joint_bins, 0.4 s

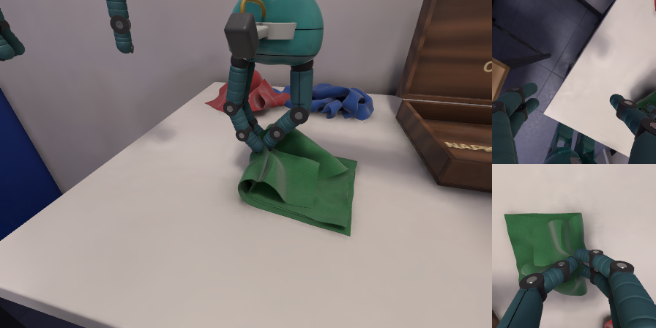R joints 118 20 -110 80 119 -59 -12, 448 59 59, 1 0 -100, 12 99 0, 0, tips 0 -2 145, 12 9 147, -12 10 146. L joints 104 81 -90 110 -75 81 -12, 426 283 160, 0 1 -100, 49 -87 -1, 96, tips 0 57 146, 12 -56 146, -12 -56 147. Torso joints 482. Base. Head 14 34. Camera 194 22 195, 80 20 -57, 25 -97 0

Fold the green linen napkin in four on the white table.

130 129 129 129 129 126 128 0 128 128 128 128 128 128 128 128 128 128 128 128 128 128 128 128 194 128 128 128 128 128 128 128 128 128 128 128 128 128 128 128
